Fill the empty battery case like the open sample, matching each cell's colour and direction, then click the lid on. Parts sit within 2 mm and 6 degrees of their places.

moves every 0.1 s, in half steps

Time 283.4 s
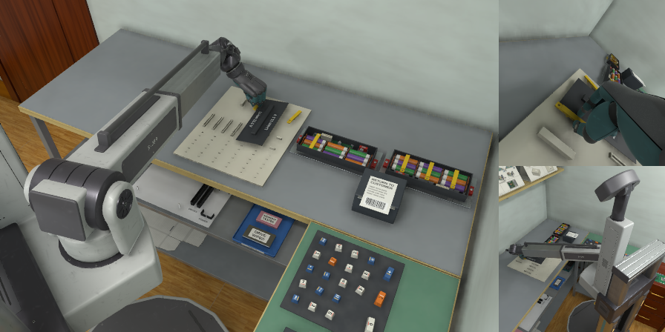C547 R500750558504600500592496462000t515537622i516560622m507534582r492530574l482532567e465696542

R501498499r500499496
R501486499
R506470497m500500499r500500498l501500499
R521456486500502500500r500500498
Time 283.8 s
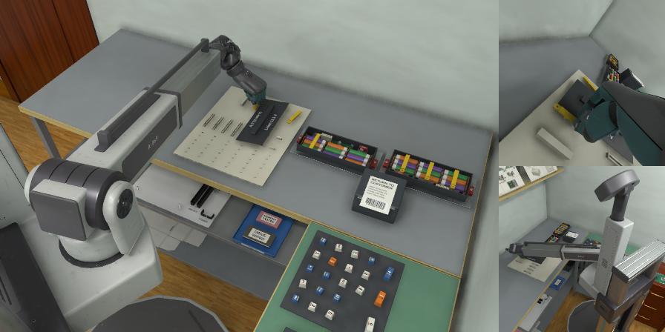C547 R501747558504600500592496462000t515540621i517557621m507534579r492530571l482531564e465693542

R545448471
R569452454500502500500t500500501i499509502m500502508r499502507l500501507
R586458438499502501500t500502501i499507502
R597470426
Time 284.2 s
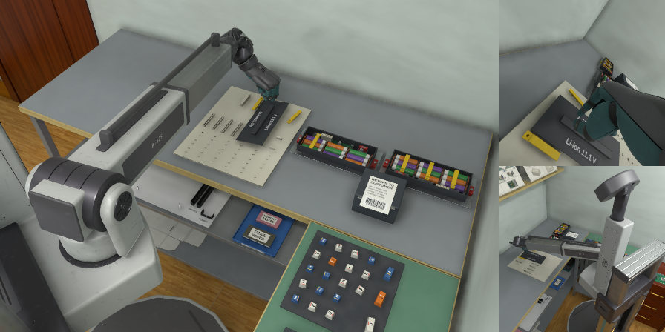C547 R511738551504600499592496460000t515539621i516561622m507535582r492531575l482531567e476685534

R598484419499504499500t500504500i500498500
R597492415i500496499
R571496434i501495499
R531500472500502500500t499504499
